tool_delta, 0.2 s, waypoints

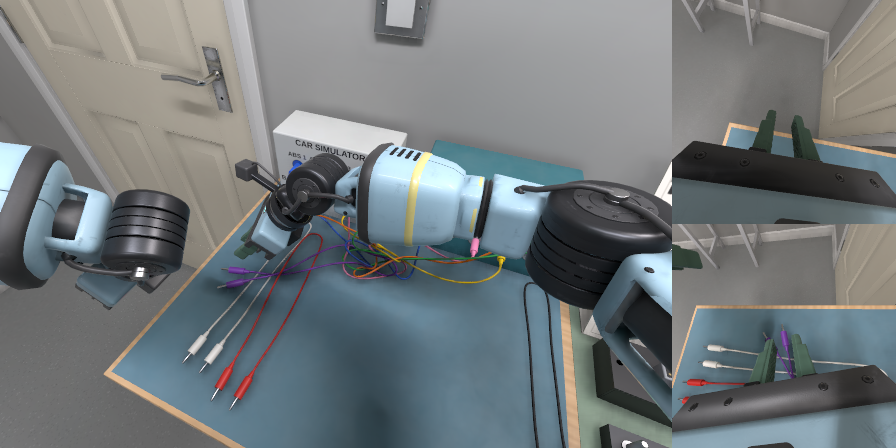R -160 433 369, -66 75 10, 15 -1 99, 23. L -316 393 275, -61 74 27, 40 -1 92, 23. Base. Head 0 46. Camera 516, 0 72 70, 100 0 0

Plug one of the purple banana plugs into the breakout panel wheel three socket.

R481501514499500501500 L500500500 B500500500
